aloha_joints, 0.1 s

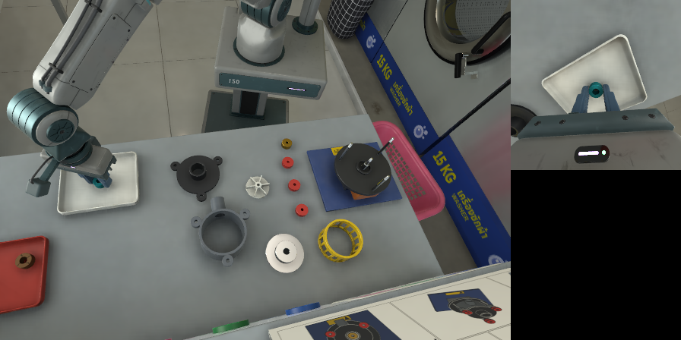R joints 31 45 -2 74 2 61 -25, 582 -328 842, -1 1 -100, -14 -99 -1, 26. Torso joints 416. Camera 844 -38 1463, -46 7 -88, -6 99 11
[0.543, 0.793, -0.034, 1.299, 0.033, 1.064, -0.439, 0.23, 0.416]

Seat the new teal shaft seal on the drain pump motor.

[0.543, 0.786, -0.034, 1.295, 0.032, 1.075, -0.438, 0.21, 0.416]
